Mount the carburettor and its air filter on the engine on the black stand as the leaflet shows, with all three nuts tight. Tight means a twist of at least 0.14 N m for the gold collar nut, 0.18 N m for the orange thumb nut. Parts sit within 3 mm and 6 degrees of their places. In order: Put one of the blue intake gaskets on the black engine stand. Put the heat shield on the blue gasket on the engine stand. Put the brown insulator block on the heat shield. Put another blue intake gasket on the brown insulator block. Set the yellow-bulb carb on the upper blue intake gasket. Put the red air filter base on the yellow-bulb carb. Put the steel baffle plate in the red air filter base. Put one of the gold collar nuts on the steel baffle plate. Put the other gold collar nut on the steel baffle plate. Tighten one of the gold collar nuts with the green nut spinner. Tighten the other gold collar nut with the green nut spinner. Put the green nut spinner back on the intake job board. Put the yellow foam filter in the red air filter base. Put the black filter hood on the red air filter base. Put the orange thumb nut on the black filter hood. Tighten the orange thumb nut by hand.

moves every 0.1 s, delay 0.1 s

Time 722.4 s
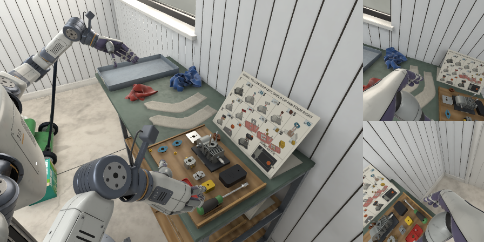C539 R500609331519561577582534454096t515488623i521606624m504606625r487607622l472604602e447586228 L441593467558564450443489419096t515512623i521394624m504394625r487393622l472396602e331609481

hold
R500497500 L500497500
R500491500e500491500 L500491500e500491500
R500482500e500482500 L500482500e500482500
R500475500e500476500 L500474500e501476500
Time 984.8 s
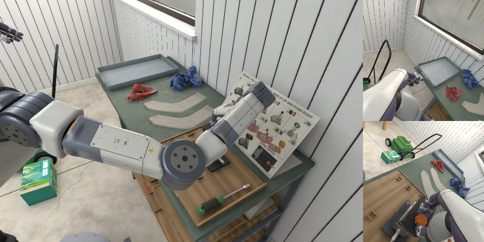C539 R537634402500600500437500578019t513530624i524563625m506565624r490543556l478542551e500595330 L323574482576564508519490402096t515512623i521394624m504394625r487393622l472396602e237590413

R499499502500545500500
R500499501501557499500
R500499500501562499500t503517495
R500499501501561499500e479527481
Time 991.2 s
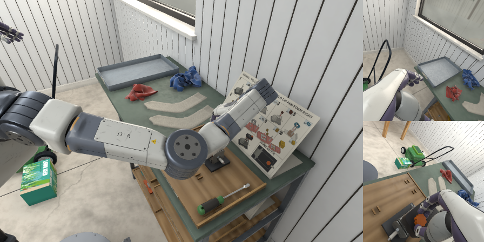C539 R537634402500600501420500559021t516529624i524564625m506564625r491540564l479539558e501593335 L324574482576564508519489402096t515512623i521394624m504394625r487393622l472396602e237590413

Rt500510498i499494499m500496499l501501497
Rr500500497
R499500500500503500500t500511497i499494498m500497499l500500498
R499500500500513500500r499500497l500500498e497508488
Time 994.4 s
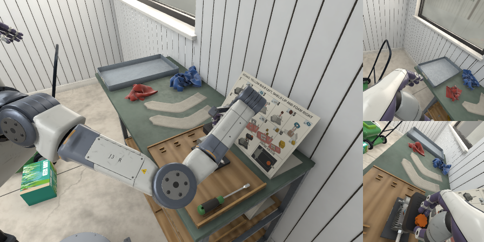C539 R536634402500600499460501592026t516526624i524567625m506568625r490540565l479539559e495605323 L323574482576564508519490402096t515512623i521394624m504394625r487393622l472396602e237589412

R500499500501466500500t499499500i500495500m500496500
R500498499501470500500t499501500i500499500m500501500
R500499500501477500500t499507498i500498499m500499499r500500499l500500499
R500500501500490500500t500513497i499496498m500496498r500500497l501500497
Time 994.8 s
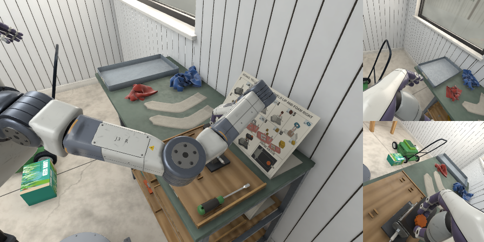C539 R536634402500600500428500569023t516526625i524564626m506565625r490540566l479539559e500595332 L323574482576564508519490402096t515512623i521394624m504394625r487393622l472396602e237589412

R500500501500510500500t500513496i499495498m500495498e497511495
R499500500500525500500t500514496i499494498m500495498r500500497l501501497
R499500500500533500500t500512497i499495499m500496499r500500497l500500497
R500499501500540500500t501513497i499495499m499495499l500500498
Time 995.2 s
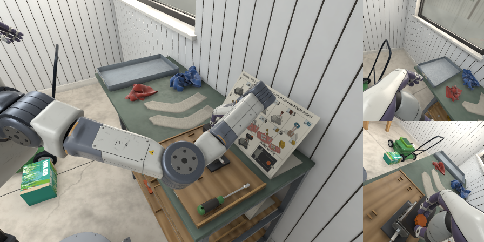C539 R536634402500600500435500576021t515528624i524563625m507564624r490540562l479539556e499597331 L323574482576564508519490402096t515512623i521394624m504394625r487393622l472396602e237590413

R500500502500551500500t502511498i499496499m499496499r500500497l500500498
R501500501500561500500t503513497m500495498l500501498
R501500500501564500500t503515496i499495499m500495498r500501497l500501498
R501500500501564500500t503516495i499494498l500501498
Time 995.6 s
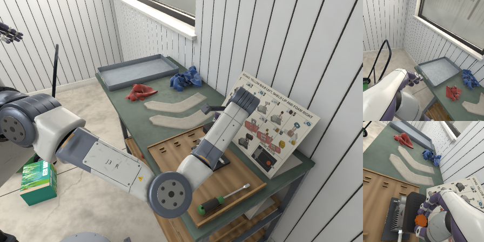C539 R536634402500600499500501600021t515528624i523563625m506564625r491540559l479540553e492608320 L323574482576564508519490402096t515512623i521394624m504394625r487393622l472396602e237590413

R501500500501562500500t502517495i499491497m500492497r499501498e486518491
R501500500500561500500l500501499
R501500500500561500500r499501499
R501499500500562500500t501512497i499494498m499494498r500501499
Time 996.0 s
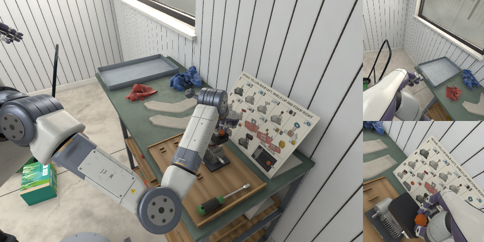C539 R536634402499600500574500568020t516529624i524563625m507564625r490541557l478541551e486616315 L323574482576564508519489402096t515512623i521394624m504394625r487393622l472396602e237590413

R501500499500564500500t500504499i499498499m500498499r501500500
R501499499500563500500t500499500i500501500m500501500r500499501l500499500
R501499498499547499500t500497500i500503500m500503500
R501499499t500497500i500504500m500504500
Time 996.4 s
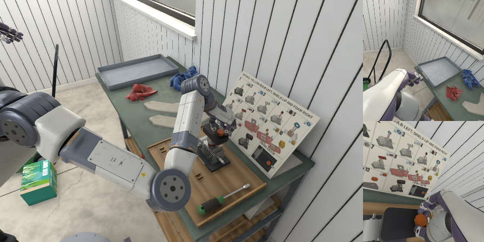C539 R537634402500600501600500491023t516527624i524565625m507566625r490541557l478541551e491614326 L323574482576564508519489402096t515512623i521394624m504394625r487393622l472396602e237590413

R501501499499486500500i500503500
R500501500500456501500
R499500499500438501500
R500499499501435500500l501500501
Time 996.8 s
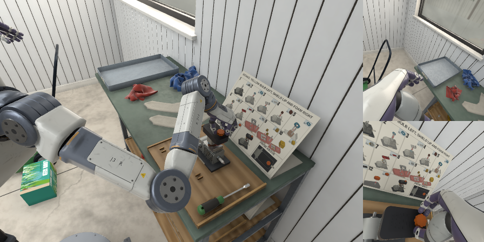C539 R537634402499600500599501516029t516525624i524568625m507569625r490541557l478540551e491613325 L323574482576564508519489402096t515512623i521394624m504394625r487393622l472396602e237590413

R500499500501436500500i500501500r500499503l501498502
R500500501501438499500t499499500m500501500r500499506l501499505
R500499501501439499500i500501500
R501499501502440500500l500500503
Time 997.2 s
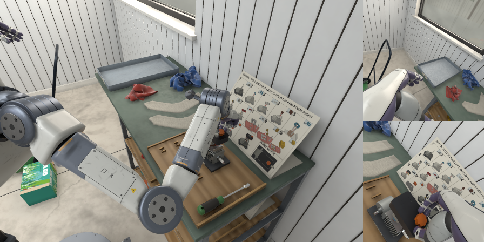C539 R536634402499600499561502579029t516525624i524569625m507569625r490540560l479539554e487615315 L323574482576564508519490402096t515512623i521394624m504394625r487393622l472396602e237590412

R500499500501438501500i500501500r500500502l500500502
R500499500501436501500t500501500r500500503l500500503
R500498501502442500500t500505500i500496500m500496500
R501498501502454500500i500496500
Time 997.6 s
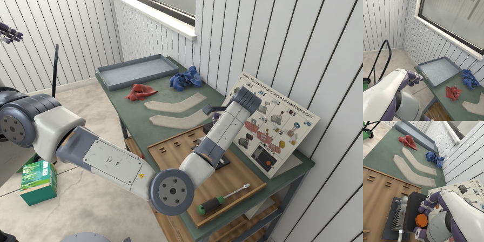C539 R536634402500600499472501596030t515524624i524569625m507570625r490540565l478539559e493606320 L323574482576564508519490402096t515512623i521394624m504394625r487393622l472396602e237590413

R500499500501465500500t500504500m500496500
R500499500500469500500t500499500i500496500m500496500
R500500500500473500500m500496501
R501499500500479500500i500496501
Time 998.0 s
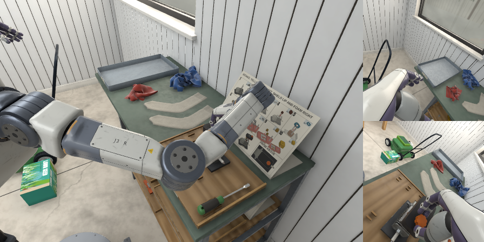C539 R536634402500600500434500575023t516527625i524565625m507565625r490540566l478539559e500595329 L323574482576564508519490402096t515512623i521394624m504394625r487393622l472396602e237590413

R500500500500485501500t499507499i499500500m499499499r500501499
Rt500515496i499497498m499496497r500500497l501501498
R500501499500498500500t501519495i498494497m499494496
Rr500500497l501500497
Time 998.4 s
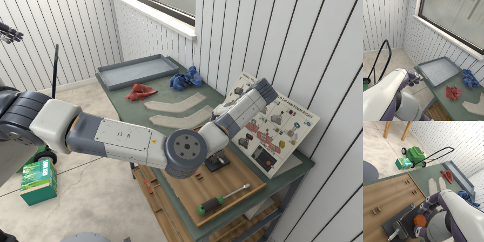C539 R537634402500600500419499559021t515528624i524564625m506563625r490540564l479540558e501593336 L323574482576564508519489402096t515512623i521394624m504394625r487393622l472396602e237590413

Ri499492498m500493498r500500497l500500498
R499500501500501500500r500500497l500500498
R499500501500509500500r500500497l500500498e498505492
R499500500500521500500r500500497l500501498e495512481
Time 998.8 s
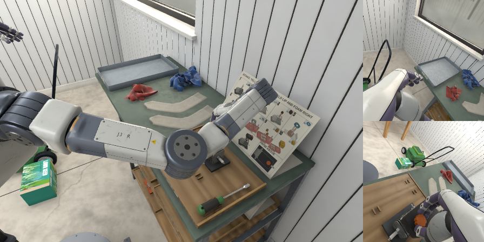C539 R537634402500600500420500560020t515528624i524563625m506563625r490540561l479540555e501593336 L323574482576564508519489402096t515512623i521394624m504394625r487393622l472396602e237590413

R499500500500529500500
R499500500500532500500r500501498l500501498
R499501501500540500500
R500501501500553500500
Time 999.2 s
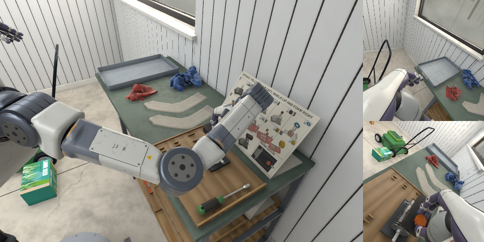C539 R537634402500600500447500585020t514528624i524563625m506563625r490540558l478541553e498598328 L323574482576564508519490402096t515512623i521394624m504394625r487393622l472396602e237590413

R500500500500561500500t504517495m500494497r500501499l500501498
R500500500501562500500
R500500500501562500500e480526484
R500500500501561500500r499501499e484526498
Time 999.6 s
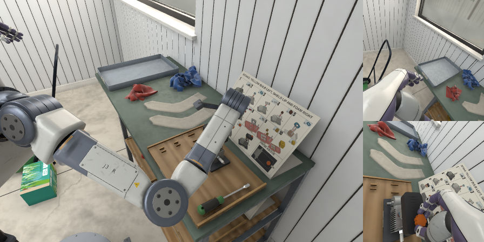C539 R537634402500600500523501597020t515529624i524563625m506563625r490541557l478542551e490610317 L323574482576564508519490402096t515512623i521394624m504394625r487393622l472396602e237590413

R500500500500561500500
R500500500500563499500
R501500500500565499500t501510497i499494498m500495498r500501500
R501500500500567499500t500502500i500499500m500499500r501500500
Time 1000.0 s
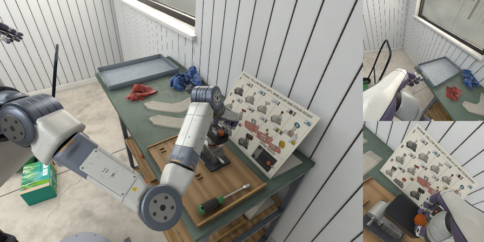C539 R537634402499600500587500549020t516529624i524564625m506563625r490542556l478542551e486617318 L323574482576564508519490402096t515512623i521394624m504394625r487393622l472396602e237590413

R501500499500561500500t500498500i500501500m500502500
R501499499499543500500t500497500i500504500m500504500r500499500
R501500499499517500500t500497500i500504500m500504500
R500500500499480500500
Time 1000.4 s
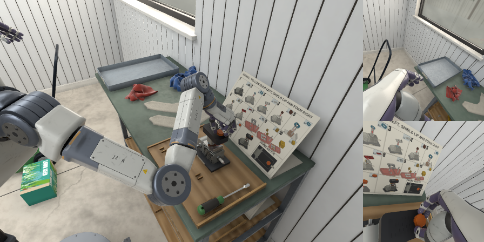C539 R537634402500600501598500481026t515525624i524566625m506566625r490542556l478542551e491615330 L323574482576564508519489402096t515512623i521394624m504394625r487393622l472396602e237590413

R499501500500451500500
R499500499500436500500i500501500m500501500r500500501l500500501
R500499499501435500500m500501500r500499502l500498504
R501499500501436499500m500501500r500499506l501497504
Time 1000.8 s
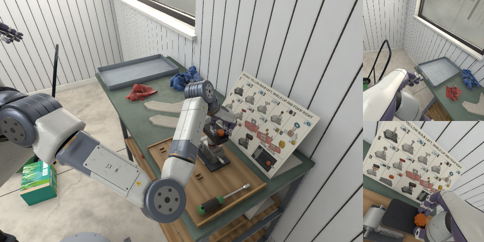C539 R536634402499600499595501532029t515524624i524569625m506568625r490541556l478542551e488616321 L323574482576564508519490402096t515512623i521394624m504394625r487393622l472396602e237590413

R501500501501436499500r500499504l500499503
R500500501501436500500m500501500r500500503l500500502
R500499501501436500500r500500502l500500502
R500498501502436500500r500500502
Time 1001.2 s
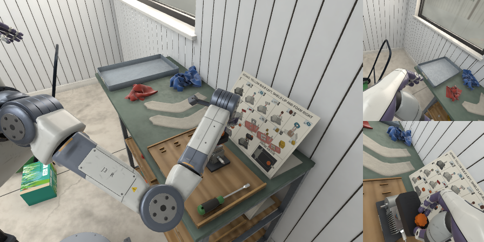C539 R536634402499600499528501596030t515524624i524569625m506570625r490540562l478540555e488614316 L323574482576564508519489402096t515512623i521394624m504394625r487393622l472396602e237590413

R500499501501436500500t500505500i499495500m500496500r500500504l501499504
R500499501501445501500
R500499500501457501500t500505500i500495500m500496500
R500499500501465500500t499500500i500496500m500496500
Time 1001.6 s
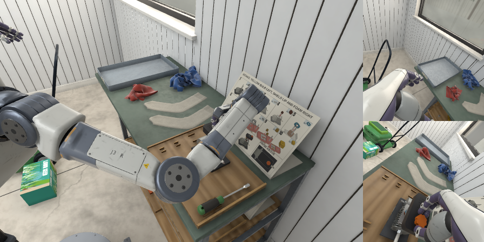C539 R536634402500600500452500588024t516527625i523565625m506566625r490540566l479539559e496602325 L323574482576564508519489402096t515512623i521394624m504394625r487393622l472396602e237590413

R500499499501468500500m500496500
R501499500500475500500t499506498m500499499l500500499
R501500500500486500500t500514496i499496498m500497498r500500497l500500498
R500500501499506500500l501500497e497510499
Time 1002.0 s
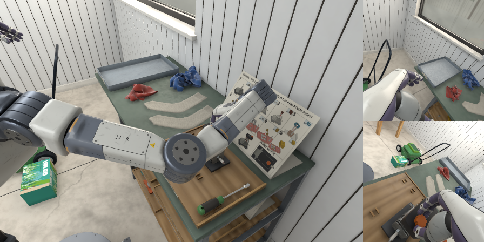C539 R536634402500600500422500562021t517527624i524563626m506564625r490540566l479539559e500594334 L323574482576564508519490402096t515512623i521394624m504394625r487393622l472396602e237590413

R499500501500523500500t499514497i499494498m500496499r500500497
R499500501500533500500t499514496i499493498m500494498r500500497l501501497
R500500501500540500500t501516496i499493498r500500497e485527471
R500500501500551500500t501514496i499494498r500500497l500500498
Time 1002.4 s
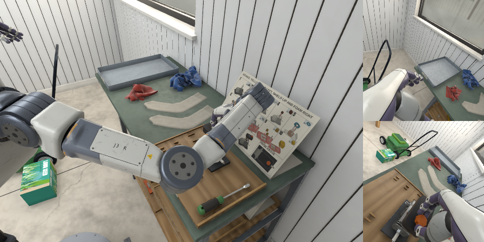C539 R536634402500600500443500582019t515529624i524562625m506564625r490540562l479539556e498598329 L323573482576564508519490402096t515512623i521394624m504394625r487393622l472396602e237590413

R501500501500561500500t502515495r500500497l500500498
R501499500500564499500t502516495l500500498
R502499500500563499500i499494498r500501497l500501498
R502499500501562499500m499493497
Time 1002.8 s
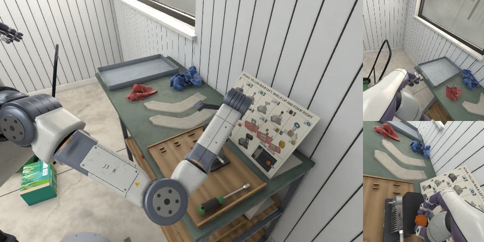C539 R536634402499600499508501600019t516529624i524562625m506564625r490540559l479540553e490612318 L323574482576564508519490402096t515512623i521394624m504394625r487393622l472396602e237589412

R502500500501561500500
R501500500501561500500r499501499l500501499
R502499499500562500500t501512497i499494498m500494498
R501499499500565500500t500505499i500498499m500498499r500501500
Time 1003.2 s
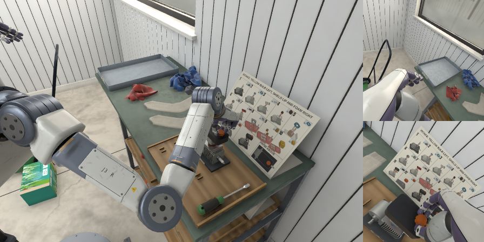C539 R536634402499600500578500562019t516530624i524563625m506564624r490541557l479541552e487616316 L323574482576564508519489402096t515512623i521394624m504394625r487393622l472396602e237589412

R501499498499564500500t500499500i500501500m500501500r501499500l500499501
R501499498499548499500t500497500i500503500m500503500
R501499498499526499500t500496500i500504500m500504500
R500500499500490500500m500503500
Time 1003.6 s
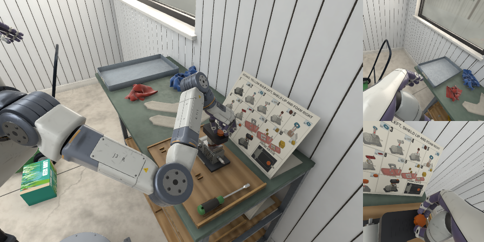C539 R537634402500600500598500482025t516526624i524565625m506566625r491541557l478540552e492613329 L323574482576564508519489402096t515512623i521394624m504394625r487393622l472396602e237589413

R500501500500458501500m500501500
R499501500500439501500i500502500r499500503l501500502
R500500500500434500500t499499500i499502500m500501500r500499504l501498503
R500499500501435500500r500500507l501499505
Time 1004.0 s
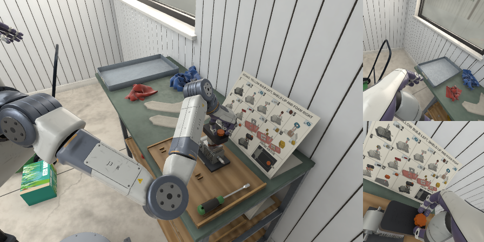C539 R537634402499600499594501535029t516525624i524568625m506568625r490540558l479540553e490614321 L323574482576564508519490402096t515512623i521394624m504394625r487393622l472396602e237589413

R501499501501437499500r500500505
R500499501502439500500l500500503
R500499500502439500500r499500502
R500499500501438500500l500500502
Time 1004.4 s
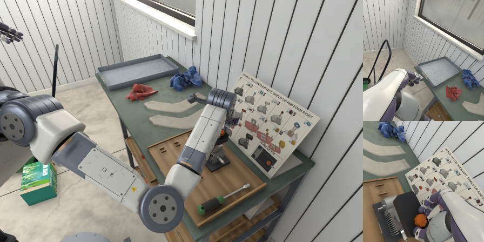C539 R536634402499600499536501593031t515524624i523569625m506570625r490540564l479539558e488613315 L323574482576564508519489402096t515512623i521394624m504394625r487393622l472396602e237589412

R500499501501436500500r500500502
R500499501501442500500t500504500i500497500m500496500r500500501
R500499501502454501500
R500499500501464501500t500504500i500497500
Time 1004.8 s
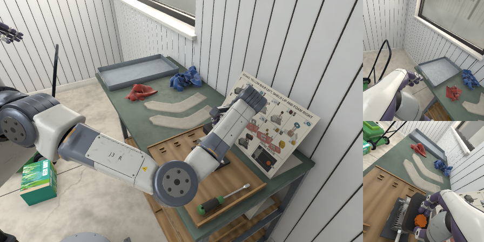C539 R536634402500600499466501594029t515525624i523569625m506569625r490540566l479539560e495603323 L323574482576564508519490402096t515512623i521394624m504394625r487393622l472396602e237589412

R500499499500468500500t499499500i500497500m500496500
R501499499500471500500t499499500i500497501
R500500500500478500500i500497501m500496501
R500500500500486500500t500502500i500501500m501500500
